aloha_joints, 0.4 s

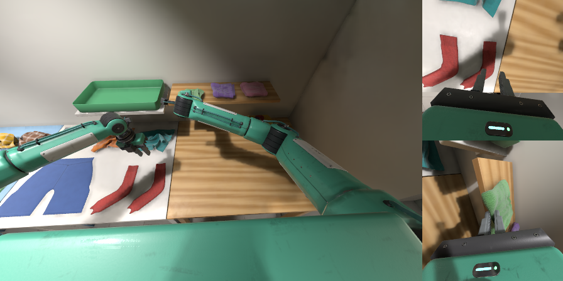R joints 64 5 -72 82 7 -79 -19, 748 82 341, 85 2 -53, 53 0 85, 9. L joints 61 62 -76 109 79 -76 45, 525 305 212, 1 -17 -99, 0 -99 17, 30. Torso joints 808. Base. Head -3 52. Camera 132 -1 792, 62 -3 -79, -5 -100 0
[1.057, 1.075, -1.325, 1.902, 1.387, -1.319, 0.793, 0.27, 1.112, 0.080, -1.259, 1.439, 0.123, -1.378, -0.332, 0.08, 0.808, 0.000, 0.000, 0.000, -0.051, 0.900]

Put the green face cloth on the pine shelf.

[1.057, 1.075, -1.325, 1.903, 1.387, -1.319, 0.793, 0.27, 1.107, 0.084, -1.266, 1.449, 0.104, -1.378, -0.322, 0.25, 0.808, 0.000, 0.000, 0.000, -0.051, 0.900]
